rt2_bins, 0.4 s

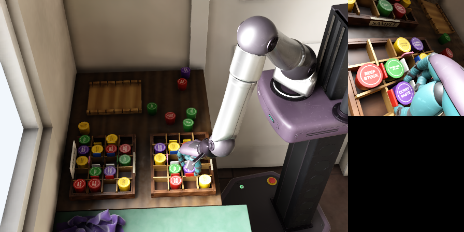R 428 102 50, 0 0 -100, 51 -86 0, 26, tips 12 17 123, 15 73 124, 7 43 72, -10 40 64, -22 40 57. Base. Camera 687 1018 1287, -15 -68 -72, -98 22 0

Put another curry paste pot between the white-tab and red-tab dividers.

0 128 128 131 128 128 128 133 130 126 129 128 131 129 127 129 129 128 128 128 129 127 129 128 128 128
